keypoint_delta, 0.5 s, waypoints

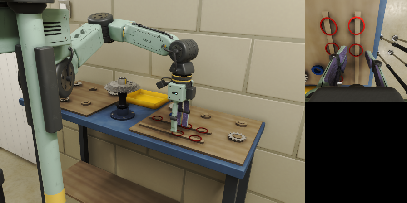R 98 370 790, 0 100 0, -51 0 -86, 48. Base. Camera 424, 1 35 94, 100 -3 0

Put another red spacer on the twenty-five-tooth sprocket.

R500520500502499500502499500
